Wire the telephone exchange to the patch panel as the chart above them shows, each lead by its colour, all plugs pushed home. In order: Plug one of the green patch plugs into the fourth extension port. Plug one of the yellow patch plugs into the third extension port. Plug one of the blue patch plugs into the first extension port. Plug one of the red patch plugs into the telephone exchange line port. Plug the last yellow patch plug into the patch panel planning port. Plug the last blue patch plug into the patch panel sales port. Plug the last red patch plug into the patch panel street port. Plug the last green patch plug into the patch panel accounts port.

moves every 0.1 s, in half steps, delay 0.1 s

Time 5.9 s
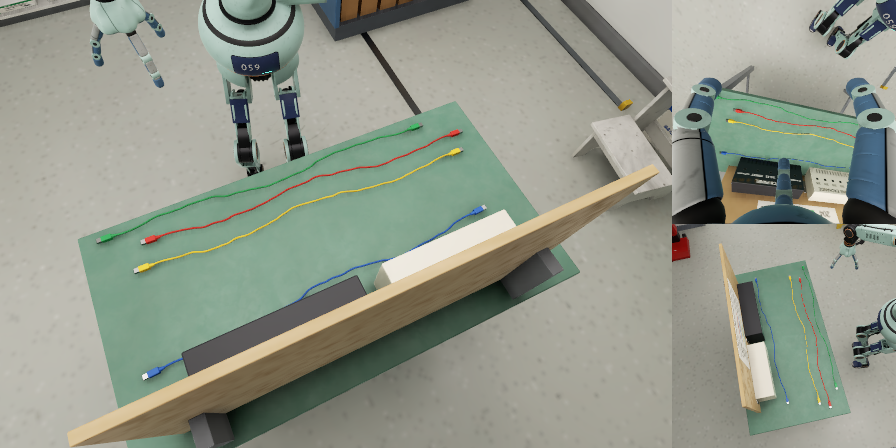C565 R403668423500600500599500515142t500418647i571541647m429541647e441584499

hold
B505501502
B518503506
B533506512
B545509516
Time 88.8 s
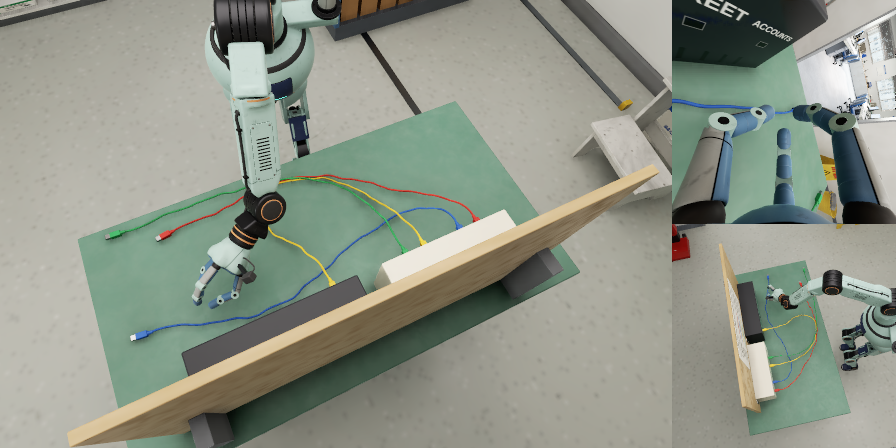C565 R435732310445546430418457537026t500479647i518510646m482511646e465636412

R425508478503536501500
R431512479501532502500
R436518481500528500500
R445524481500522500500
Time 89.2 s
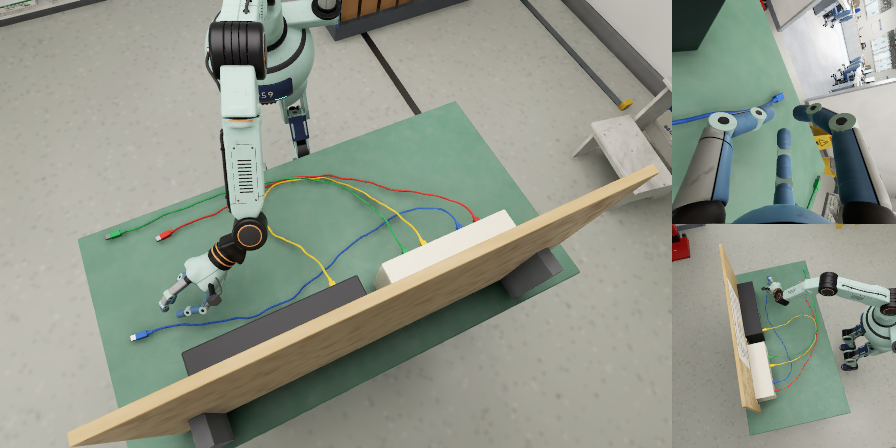C565 R418734307429547447429456555026t500479647i518510646m482511646e461647407

R457530482500514500500
R470532486500508500500
R479528490
R487520493
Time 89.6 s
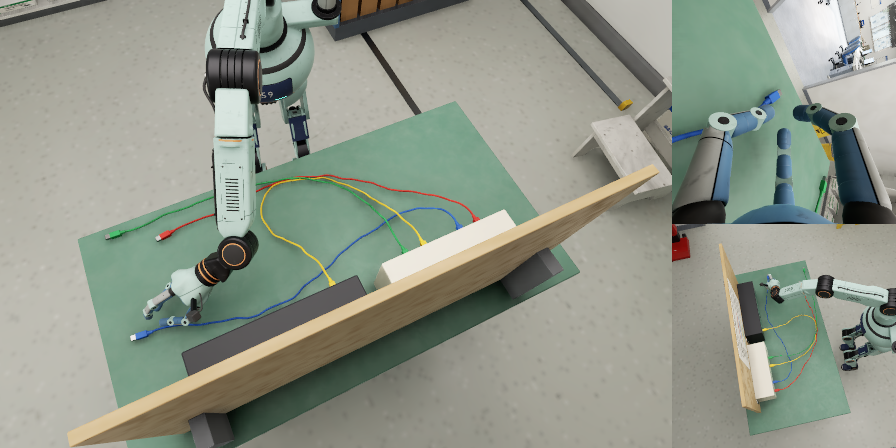C565 R409741304425548455435456562026t500479647i518510646m482511646e458660404

hold
hold
hold
hold
R493506490
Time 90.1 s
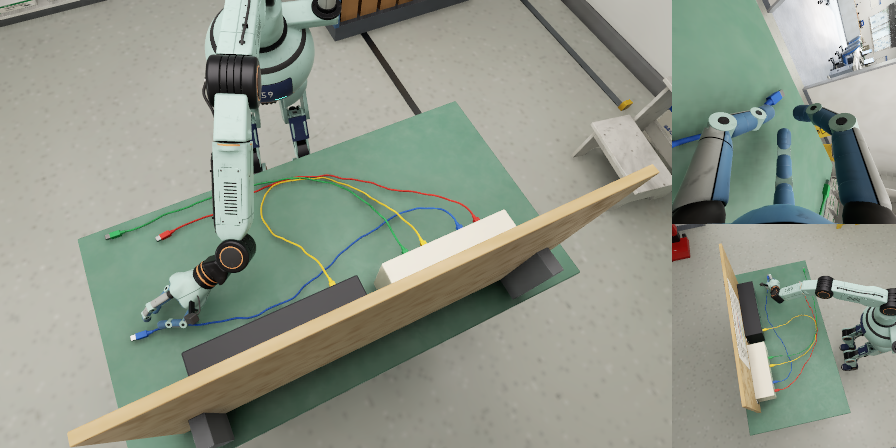C565 R408742303425547454435456562026t500479647i518510646m482511646e457663404

R483510480501498502500
R476514476
R476516476498498501500
R480518479
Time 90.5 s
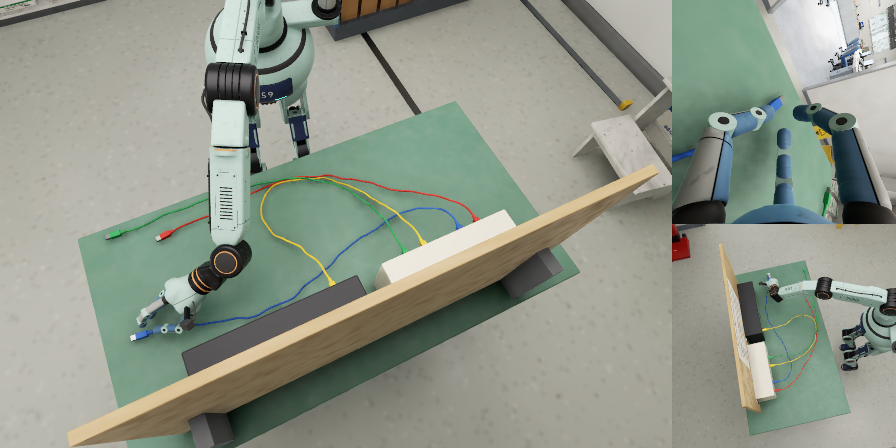C565 R405744300425547454435456561026t500479647i518510646m482511646e455670403

R485516483
R487516489
R492516493500498500500
R495514494
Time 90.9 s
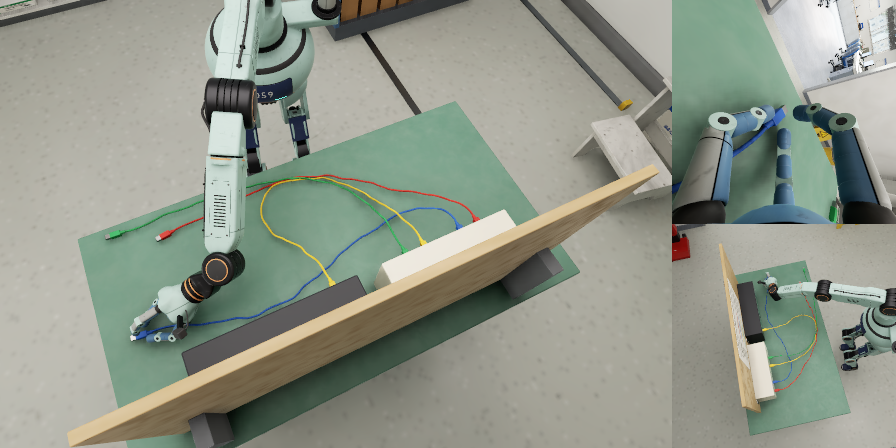C565 R401748296425547454435456562026t500479647i518510646m482511646e453680403

R495512496
hold
hold
Rt500504500i497498500m503497500
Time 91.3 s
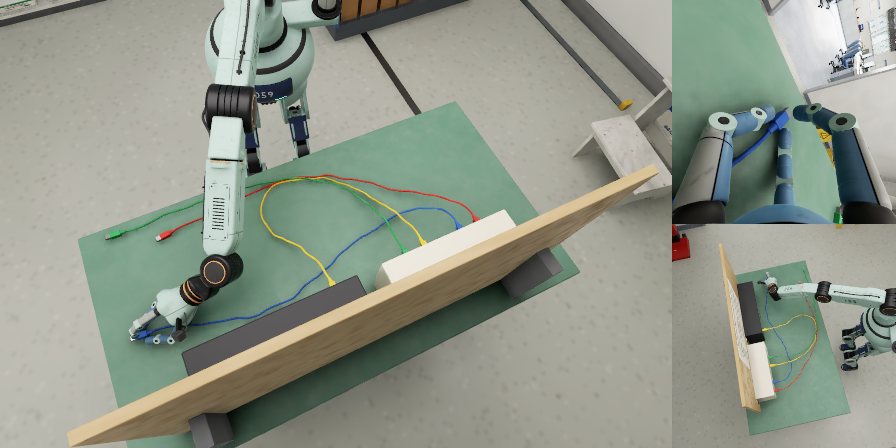C565 R400750295425547453434456561025t500479646i518510646m483511646e452684403

hold
Rt500504500i496498500
Rt500504500i496498500m503497500
Rt500504500i496498500
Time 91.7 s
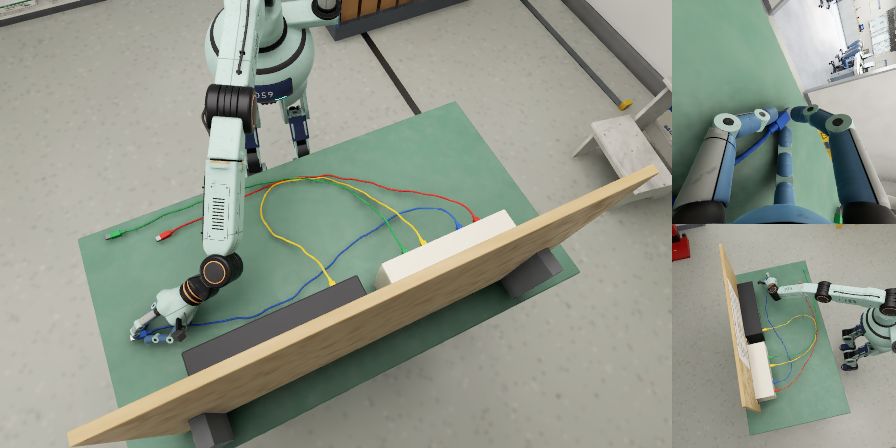C565 R400750295425547453434456561018t500483646i515508646m486510646e452684404

Rt500499500i496498500m499499500
Ri496498500
Ri496498500
Ri496497500
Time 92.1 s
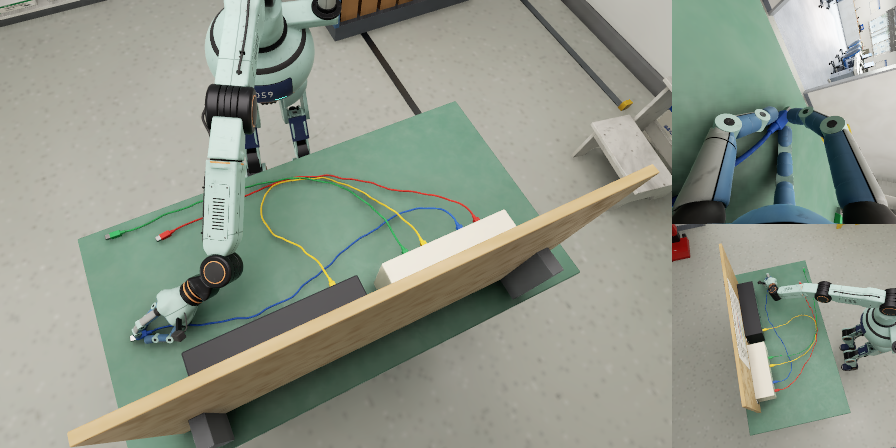C565 R400750295425547453434456561014t500483647i510506646m486509646e452684404

Ri496497500
Ri496497500
Rt500502500i498499499m501498500
Rt500503498i497499497m503497498
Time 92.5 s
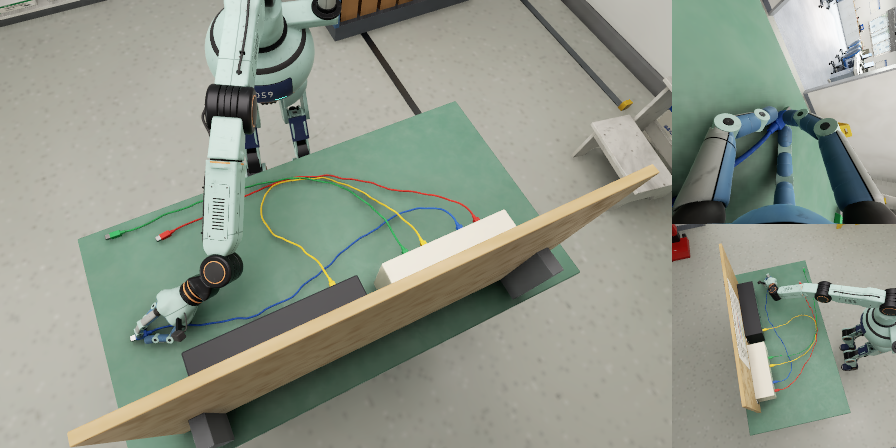C565 R400750295425547453434456561011t500483647i506503647m486509646e452684404

Rt500503499i498499498
Rt500503499i498499499m504496498
R498496501m503497499
R499490503t500503499
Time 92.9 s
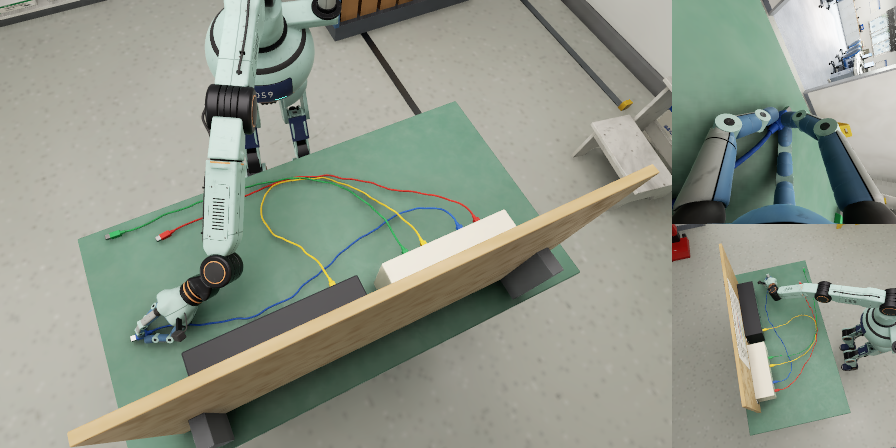C565 R400750295425547453434456561008t500484646i504502645m487509646e452684404

R497482504
R498478505t500504499i498499499m504496498
R498476505
R498478505
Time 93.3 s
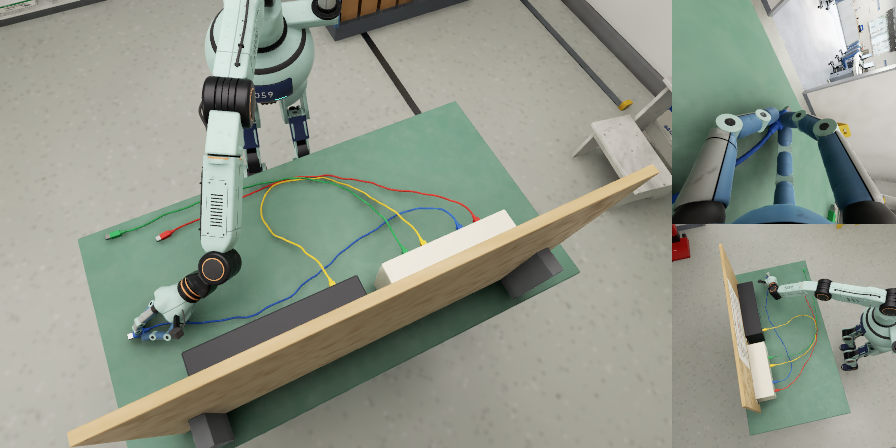C565 R400746296425547453434456561007t500485646i503502645m487509646e452678403

R497486504
hold
hold
hold
R502480499t500506497i494497496m507494496
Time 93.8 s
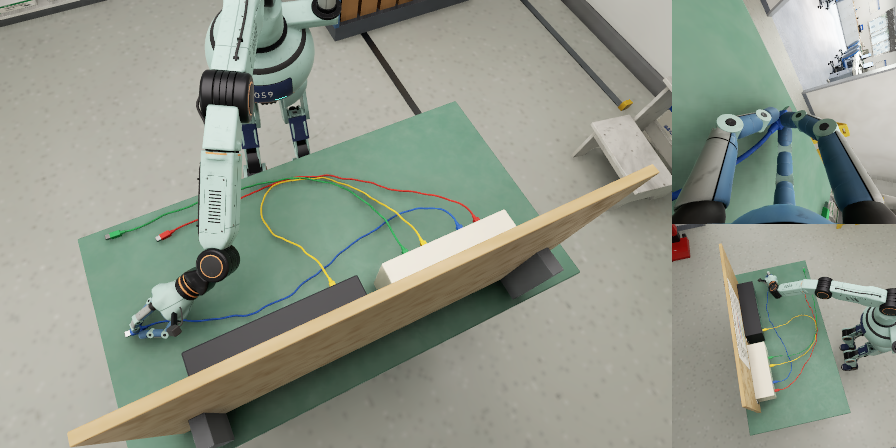C565 R399744297425547453434456561007t500485647i503502645m487509646e452673403

R505460502501496502500t500510495i490494493m512491493
R520456508500486500500t500511495i490494493m513491493
R533466517500478500500t500510495
R545480522500472500500t500512494i489494492m514490491
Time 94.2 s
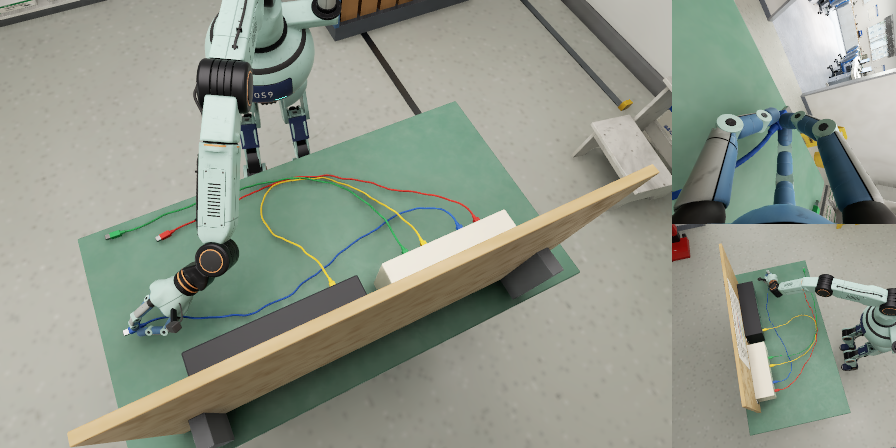C565 R401737297427546449431456558005t500486646i502501644m488508646e452663404

R550494524500466500500t500513493i487493490m516488489
R553498524500464500500t500514493i486492490m517488489
R554500526501464497500t500514492i486492489m517487488
R553500524501464497500
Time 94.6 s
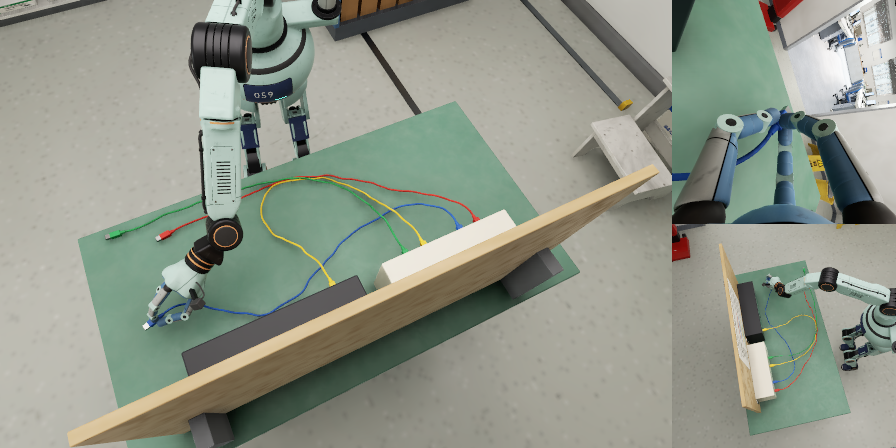C565 R413734302442545433420455539004t500486646i502501644m488508646e454646407

R552498523500462500500
R552498523500464500500
R552498523499464498500
R553498520499462498500
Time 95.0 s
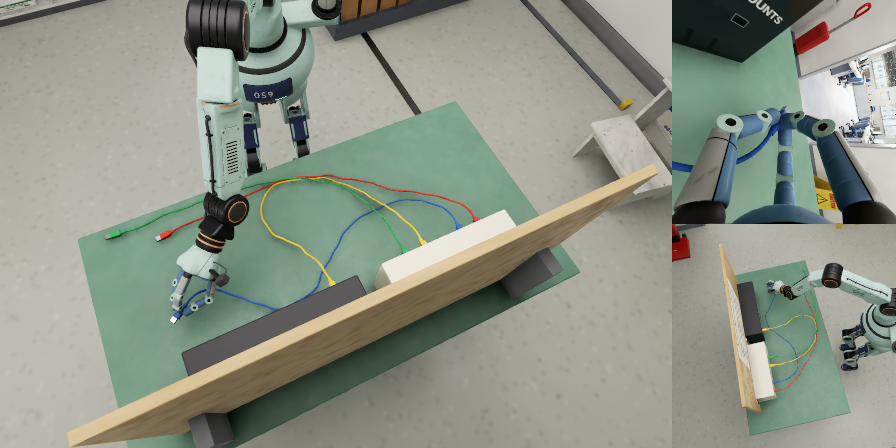C565 R425734306462546420412456516004t500486645i501501643m488508646e454637411

R551498521500462500500
R551498521500462500500
R551498521499464498500
R553498520499462498500
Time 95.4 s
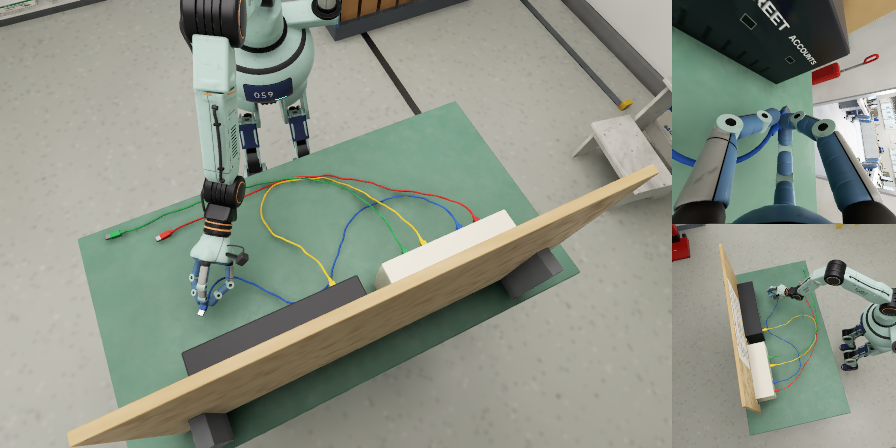C565 R438734311486546412411456491004t500486645i501501643m488508646e453632413

R553498520498462501500
R552496518498462501500
R551496516499462498500
R549496517499464498500
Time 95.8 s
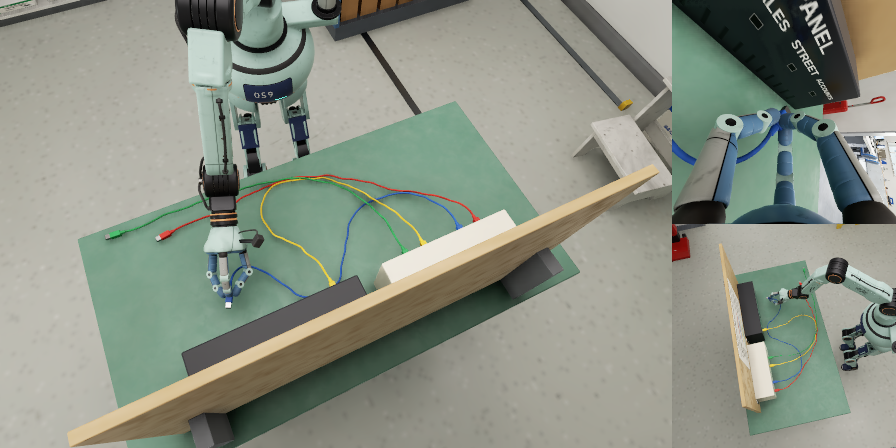C565 R451734316511546412417456467004t500486645i501501643m488508646e451629414

R547498516497466499500
R545498513497468499500
R542500508500472500500i486493490m517486488
R537500490500478500500
